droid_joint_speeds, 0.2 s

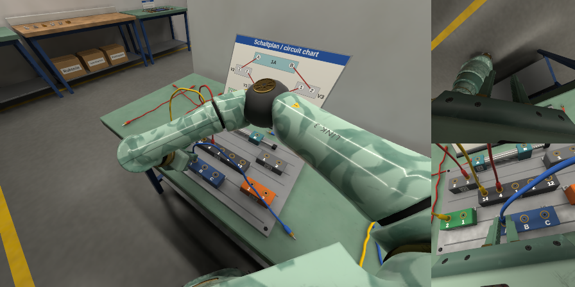R joints 96 -6 -109 85 118 -138 -163, 479 -28 81, 40 -56 -72, -81 -59 1, 13. L joints 65 91 -49 128 137 -119 -21, 330 399 178, 0 -1 -100, 99 -16 1, 34. Torso joints 341. Base. Head -15 47. Camera 141 -21 496, 65 -18 -74, -26 -97 0

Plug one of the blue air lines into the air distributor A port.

[-0.07, -0.01, -0.01, -0.04, -0.07, 0.02, -0.02, 1.00, 0.00, -0.01, 0.00, -0.01, 0.00, -0.01, 0.01, 0.69, 0.000, 0.000, 0.000, 0.00, 0.00, 0.00]
